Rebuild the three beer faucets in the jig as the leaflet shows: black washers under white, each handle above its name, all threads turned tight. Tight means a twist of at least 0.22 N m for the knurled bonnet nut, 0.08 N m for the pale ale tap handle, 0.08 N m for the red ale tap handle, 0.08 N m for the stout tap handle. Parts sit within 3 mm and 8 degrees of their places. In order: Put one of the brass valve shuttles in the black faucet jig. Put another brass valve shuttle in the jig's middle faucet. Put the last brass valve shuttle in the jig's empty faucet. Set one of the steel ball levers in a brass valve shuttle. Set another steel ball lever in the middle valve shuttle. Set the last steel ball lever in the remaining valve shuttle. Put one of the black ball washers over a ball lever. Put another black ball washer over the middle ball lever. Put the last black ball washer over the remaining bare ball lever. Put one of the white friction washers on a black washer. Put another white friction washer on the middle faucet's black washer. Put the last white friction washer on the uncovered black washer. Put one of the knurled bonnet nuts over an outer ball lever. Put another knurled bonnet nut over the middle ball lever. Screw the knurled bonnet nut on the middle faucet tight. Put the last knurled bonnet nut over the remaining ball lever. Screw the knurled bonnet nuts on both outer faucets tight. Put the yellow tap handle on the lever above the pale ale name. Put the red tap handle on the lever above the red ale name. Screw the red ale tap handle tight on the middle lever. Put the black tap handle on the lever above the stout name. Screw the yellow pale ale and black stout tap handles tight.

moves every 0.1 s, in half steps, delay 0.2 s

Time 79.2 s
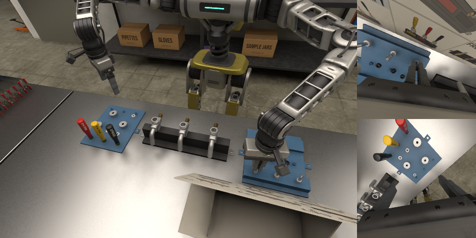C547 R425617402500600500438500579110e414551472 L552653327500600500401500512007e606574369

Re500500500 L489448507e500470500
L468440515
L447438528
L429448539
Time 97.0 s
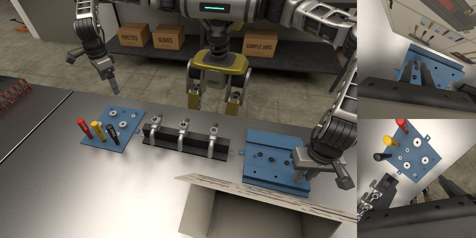C547 R425617402500600500438500579110e414551472 L583653317500600500401500512022e620574375

L500500500
hold
hold
hold
L500486500
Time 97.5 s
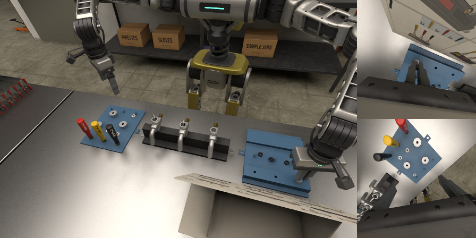C547 R425617402500600500438500579110e414551472 L583653317500600500401500512007e620574375

L500470500
L495456503
L484450510
L462446522
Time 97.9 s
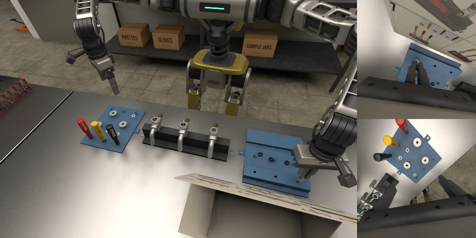C547 R425617402500600500438500579110e414551472 L583650317500600500401500512007e621573375

L441448534
L428454543
L423462547e483478493
L418468550e474480488
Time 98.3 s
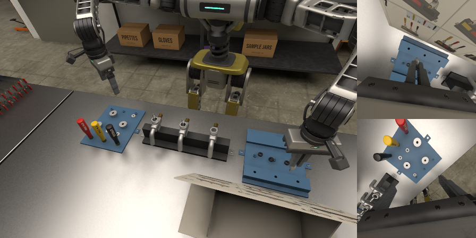C547 R425617402500600500438500579110e414551472 L574637323500600500401500512007e622569375

L417470552e469482486
L418470550e463482484
L418470550
L418470550
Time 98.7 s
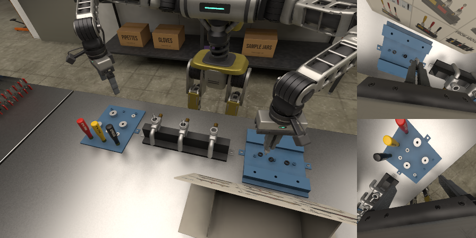C547 R425617402500600500438500579110e414551472 L556630334500600500401500512007e617564373

L418470550
L418470548
L418472548
L423482547
